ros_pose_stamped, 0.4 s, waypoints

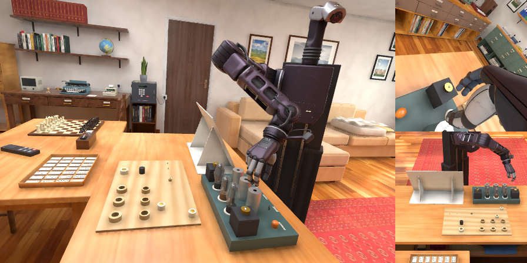R 506 -55 978, 0 0 -100, 93 -38 0, 38, tips 12 14 104, 20 65 105, 5 65 105, -9 34 55, -18 33 50. Base. Camera 1074 27 1259, -85 -44 -28, -48 88 8
pose: {position: {x: 0.5062, y: -0.0546, z: 0.9776}, orientation: {x: 0.830, y: 0.558, z: 0.001, w: 0.000}}
gripper: {position: 0.0383}
thumb: {thumb_x: 0.0123, thumb_y: 0.0138, thumb_z: 0.1044}
index: {index_x: 0.0201, index_y: 0.0647, index_z: 0.1050}
middle: {middle_x: 0.0051, middle_y: 0.0648, middle_z: 0.1051}
ring: {ring_x: -0.0086, ring_y: 0.0335, ring_z: 0.0552}
little: {little_x: -0.0182, little_y: 0.0326, little_z: 0.0499}
base: {forward: 0.0000, left: 0.0000, turn_left: 0.000}

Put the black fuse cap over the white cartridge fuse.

pose: {position: {x: 0.5069, y: -0.2075, z: 0.9597}, orientation: {x: 0.835, y: 0.550, z: 0.002, w: -0.002}}
gripper: {position: 0.0386}
thumb: {thumb_x: 0.0124, thumb_y: 0.0136, thumb_z: 0.1044}
index: {index_x: 0.0201, index_y: 0.0649, index_z: 0.1050}
middle: {middle_x: 0.0051, middle_y: 0.0648, middle_z: 0.1050}
ring: {ring_x: -0.0086, ring_y: 0.0336, ring_z: 0.0553}
little: {little_x: -0.0180, little_y: 0.0326, little_z: 0.0499}
